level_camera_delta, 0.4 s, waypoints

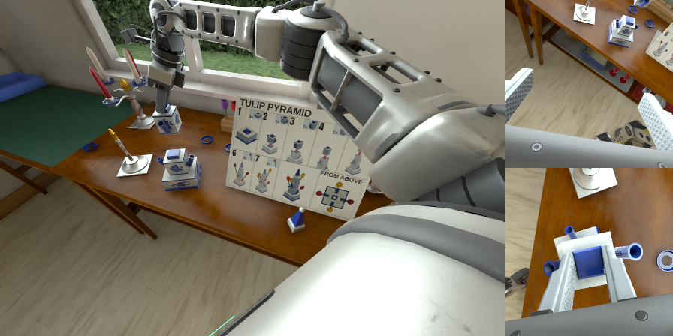R -253 244 458, -43 90 -3, -6 0 100, 28. L -431 23 -99, 0 68 73, 99 -7 7, 110. Base. Head -33 48. Camera 513, 0 74 67, 100 0 0

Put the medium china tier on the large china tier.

R496540458500493500491 L500500500 B500500500
